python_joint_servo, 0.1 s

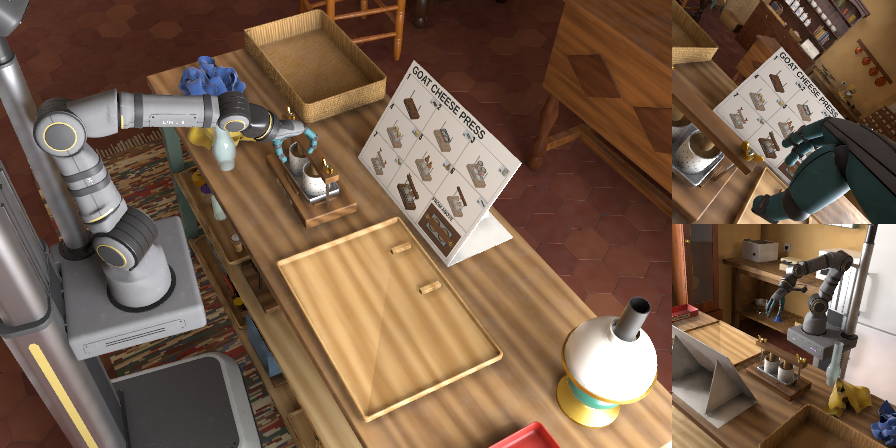R joints 39 -24 40 122 33 35 -24, 437 87 1052, 15 3 -99, 98 15 15, 54, tips 13 10 105, 18 85 105, 4 68 105. Torso joints 480. Camera 149 -1021 2084, 22 63 -74, 95 -32 1
arm.servo_j([0.674, -0.424, 0.693, 2.123, 0.576, 0.610, -0.413])
arm.gripper.move(0.054)
arm.move_thumb(0.013, 0.010, 0.105)
arm.move_index(0.018, 0.085, 0.105)
arm.move_middle(0.004, 0.068, 0.105)
torso.move(0.480)

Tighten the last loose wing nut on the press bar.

arm.servo_j([0.600, -0.537, 0.582, 2.200, 0.623, 0.687, -0.456])
arm.gripper.move(0.052)
arm.move_index(0.018, 0.081, 0.105)
